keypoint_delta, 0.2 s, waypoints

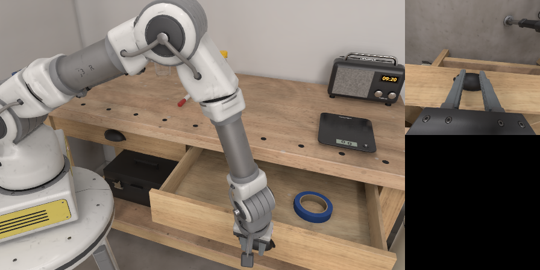R 127 643 511, 12 94 31, -94 0 35, 32. Camera 699, 0 52 85, 100 0 0

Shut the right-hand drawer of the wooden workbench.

R506503515504496511504496511
